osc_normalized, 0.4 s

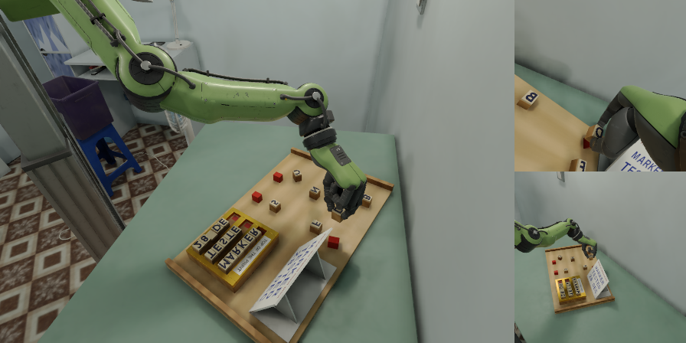R 372 -649 904, -23 -12 -97, 19 -98 7, 7, tips 15 30 124, 16 62 126, 7 44 65, -10 41 58. Base. Camera 46 -919 1361, 37 67 -64, 84 -54 -8

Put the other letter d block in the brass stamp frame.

[-0.388, 0.266, 0.111, -0.167, -0.031, 0.015, 1.00, 0.000, 0.000, 0.000, 0.000, 0.000, 0.000, 0.000, 0.001, -0.015, 0.000, 0.005, -0.010, 0.000, 0.000, 0.000]
